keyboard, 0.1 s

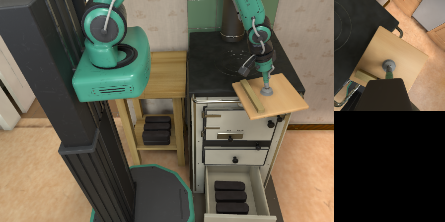R 320 591 708, 30 95 9, 65 -13 -75, 0. Camera 1493, -6 68 74, 100 8 0

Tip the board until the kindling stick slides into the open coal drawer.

> a2 f1 s22 e2
